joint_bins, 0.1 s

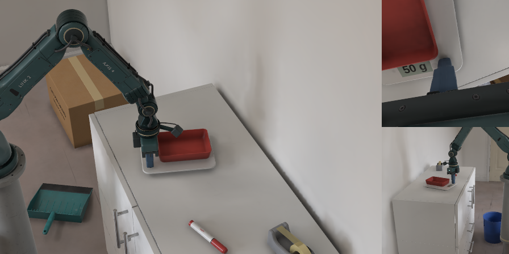R joints 11 42 111 0 28 5, 429 -81 831, 0 0 -100, -27 -96 0, 0. Camera 19 -1357 2112, 30 70 -65, 92 -39 0

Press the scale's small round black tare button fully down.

128 123 128 128 133 128 0
